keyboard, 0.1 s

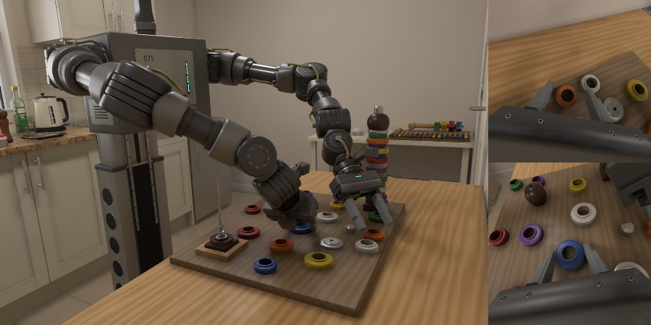R 119 343 804, 31 69 65, 90 0 -44, 53. L 275 322 747, 23 69 -68, -94 0 -33, 60. Camera 379, -1 22 97, 100 5 0

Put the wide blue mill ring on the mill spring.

R> r8 x10
